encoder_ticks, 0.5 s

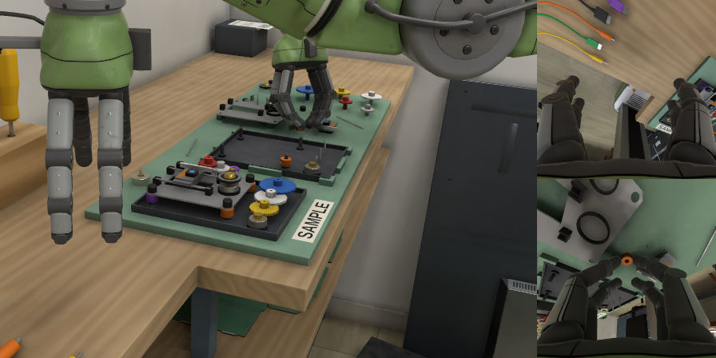R joints 6 -18 77 38 135 145 -106, 438 -184 34, -24 24 -94, -71 -70 0, 15, tips 18 -14 147, 18 17 147, -18 15 147, -18 -15 147. L joints 30 -19 86 47 116 153 -154, 434 403 143, 0 0 -100, 51 -86 0, 126, tips 18 74 147, 18 -74 147, -18 -74 147, -18 74 147. Torso joints 744. Base. Camera 120 814 374, 32 -86 -40, -92 -38 6
2120,1847,2919,2475,3587,3698,846,15,18,-14,147,18,17,147,-18,15,147,-18,-15,147,2393,1837,3031,2579,3367,3787,299,126,18,74,147,18,-74,147,-18,-74,147,-18,74,147,744,0,0,2048

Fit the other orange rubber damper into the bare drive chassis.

2118,1822,2963,2482,3566,3738,858,0,18,-9,146,18,11,145,-18,10,145,-18,-10,145,2393,1836,3033,2579,3366,3788,298,126,18,74,147,18,-74,147,-18,-74,147,-18,74,147,744,0,0,2048
